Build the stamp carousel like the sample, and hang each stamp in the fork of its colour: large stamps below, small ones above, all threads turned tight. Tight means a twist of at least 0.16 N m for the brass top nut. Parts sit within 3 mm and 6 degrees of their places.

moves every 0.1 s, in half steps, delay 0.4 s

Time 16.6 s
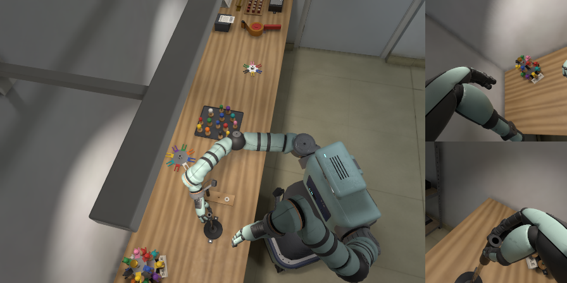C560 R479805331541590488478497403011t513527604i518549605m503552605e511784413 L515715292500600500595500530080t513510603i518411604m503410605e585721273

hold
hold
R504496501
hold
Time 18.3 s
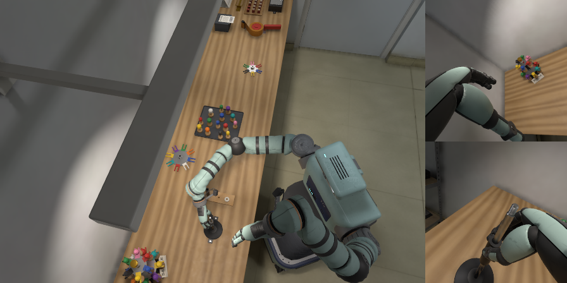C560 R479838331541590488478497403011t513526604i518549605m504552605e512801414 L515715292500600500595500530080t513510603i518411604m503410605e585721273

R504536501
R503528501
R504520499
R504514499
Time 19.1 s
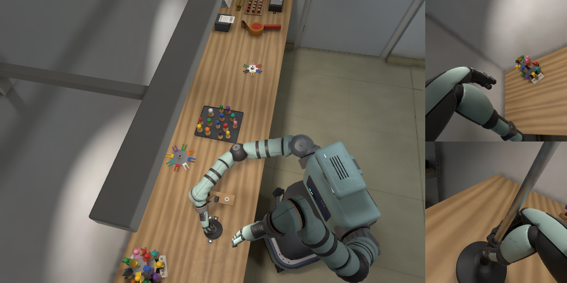C560 R479857331541590488478497403011t513526604i518549605m504552605e514811412 L515715292500600500595500530080t513510603i518411604m503410605e585721273

R503498501502500499500t501508498i499494498m500497499
Rt500503499i500498499m500499499
Rt500499500i500501500m500501500
Rt500499500i500501500m500501500
Rt500498500i500502500m500502500
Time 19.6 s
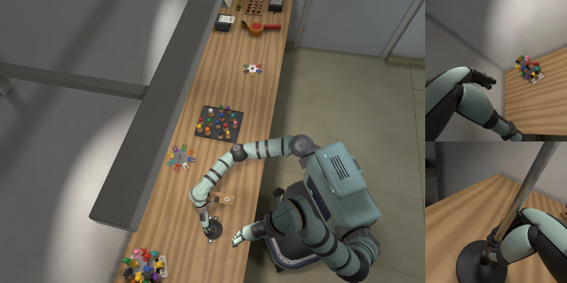C560 R479857331541590488478497403011t513526604i518549605m504552605e515812411 L515715292500600500595500530080t513510603i518411604m503410605e585721273

Rt500498500i500502500m500503500
Rt500494500i500507500m500506500
R500496500t500490500i500513500m500510500
R487486504t500492500i500511500m500508500
R468478513
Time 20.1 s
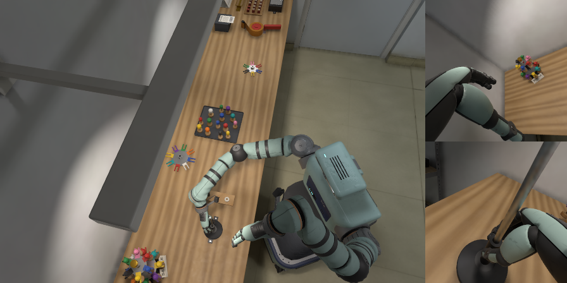C560 R479857331542590489478498403016t513524604i518551605m504554605e515812411 L515715292500600500595500530080t513510603i518411604m503410605e585721273

R455476534498512501500
R448480558500524500500
R452486577500530500500
R459494586500534500500
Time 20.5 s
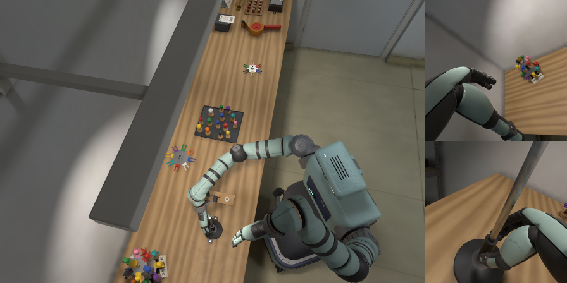C560 R476856332542590489478498403035t513516604i518563606m504563605e514811410 L515715292500600500595500530080t513510603i518411604m503410605e585721273

R464498586500536500500e512492566
R469500582500536500500
R472500579500536500500
R473502575500536500500
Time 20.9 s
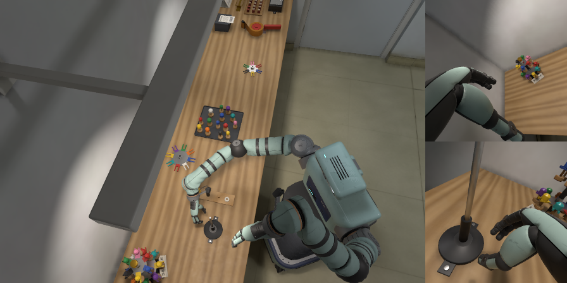C560 R464853348538590480457498410037t513515604i518564605m504564605e515809420 L515715292500600500595500530080t513510603i518411604m503410605e585721273

R474502574500536500500
R476502573502538499500
R478504571502538499500
R479504570500536500500
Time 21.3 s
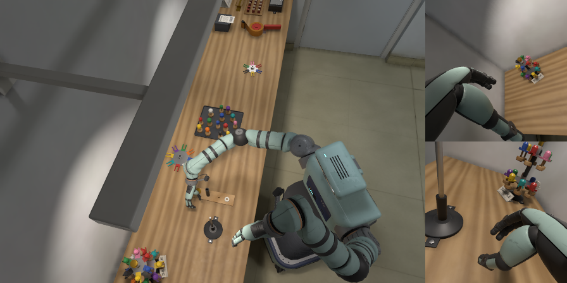C560 R457854363532590471437498423037t513515604i518564605m504564605e518807431 L515715292500600500595500530080t513510603i518411604m503410605e585721273

R479504570500534500500
R479502570500536500500e514484529
R479502570500536500500
R479504570502536499500
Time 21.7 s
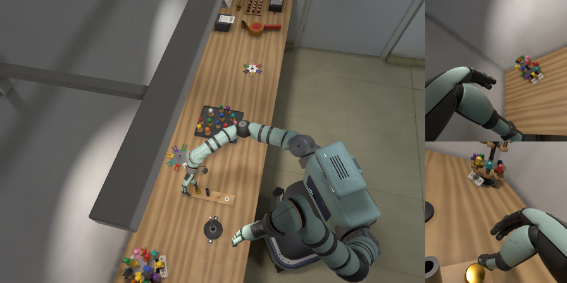C560 R451855379524590463417499444037t513515604i518564605m504564605e522806442 L515715292500600500595500530080t513510603i518411604m503410605e585721273

R479506570502536499500
R480504572500536500500
R478504573500538500500
R477504575502538499500
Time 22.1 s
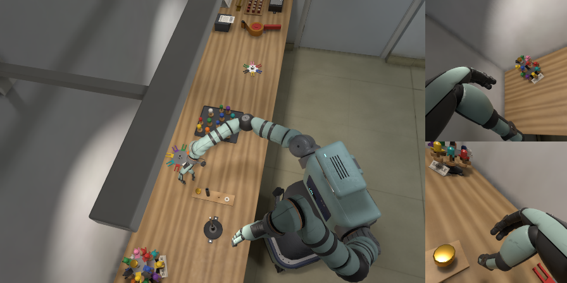C560 R445857395513590458405499468037t513515604i518564605m504564605e527803450 L515715292500600500595500530080t513510603i518411604m503410605e585721273

R476504580502536499500
R477504582502536499500
R476506584503536501500e497498497
R475506582501532502500e492502490
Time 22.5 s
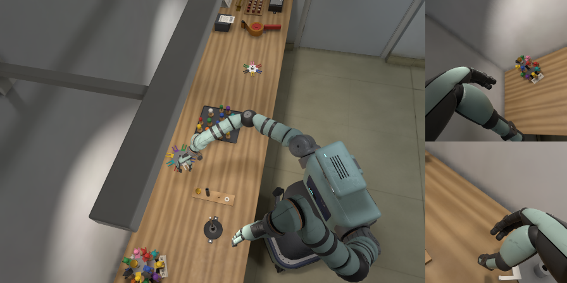C560 R439859411501590456400500497037t513515604i518564605m504564605e529800454 L515715292500600500595500530080t513510603i518411604m503410605e585721273

R481504568500526500500
R488502551502518499500
R494500527503510501500
hold
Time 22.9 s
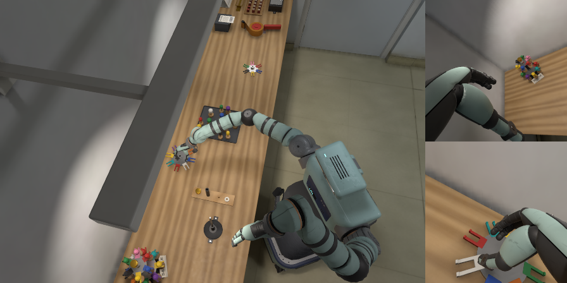C560 R433861430490590457403500523037t513515604i518564605m504564605e530799455 L515715292500600500595500530080t513510603i518411604m503410605e585721273

hold
R503494497500500500500
hold
R503498497
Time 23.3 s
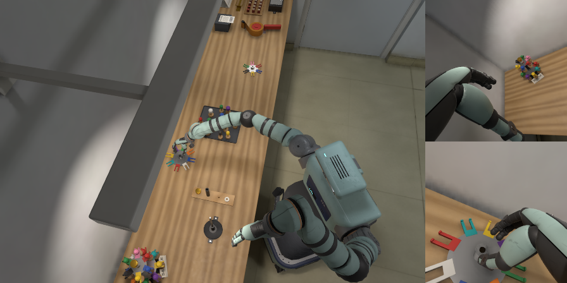C560 R430862440485590459406500535037t513515604i518564605m504564605e529800454 L514715292500600500595500530080t513510603i518411604m503410605e585721273

R501510489
R499524484
R499530485
R502528493
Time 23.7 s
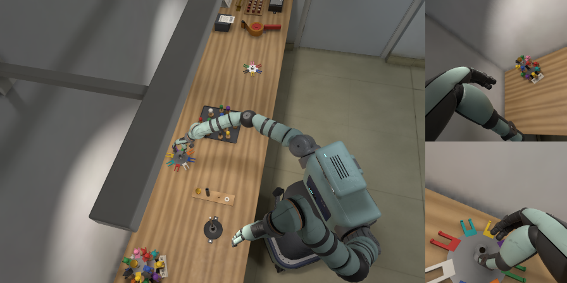C560 R430862440485590459406500535037t513515604i518564605m504564605e529800454 L515715292500600500595500530080t513510603i518411604m503410605e585721273

R505514496
R506502498
R504496499
hold
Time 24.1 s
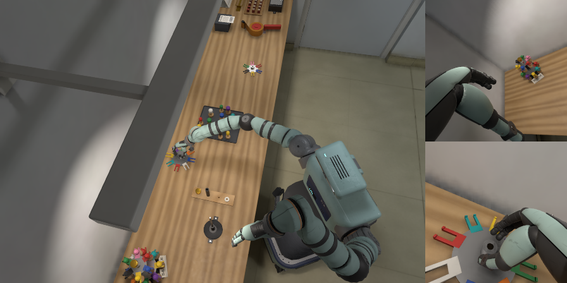C560 R429868437485590459406500534037t513515604i518564605m504564605e528804451 L514715292500600500595500530080t513510603i518411604m503410605e585721273

Rt500503500i500497500m500498500
Rt500506500i500494500m500496500
Rm500496500
Rt500505500i500494500m500496500
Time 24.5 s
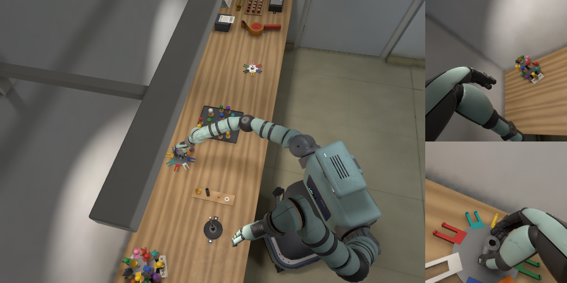C560 R429870437485590459406500534037t513515604i518564605m504564605e527805450 L515715292500600500595500530080t513510603i518411604m503410605e585721273

Rt500504500i500494500m500496500
Rt500504500i500494500m500496500
Rt499504500i500494500m500496500
Rt499499500i500494500m500496500
Ri500499499m500496500
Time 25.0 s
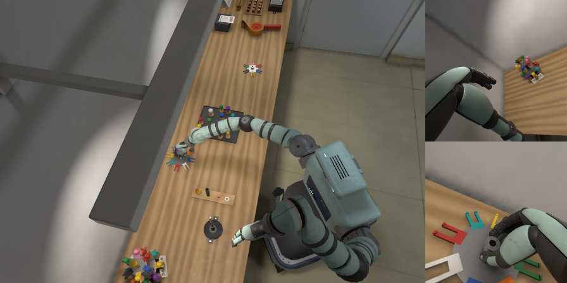C560 R429870437485590459406500535026t513520604i518558606m504560605e527805450 L514715292500600500595500530080t513510603i518411604m503410605e585721273

Rm500496500
Rm500496500
Rt500504499i499497499m499500500
Rt501511498i499493499m500499499
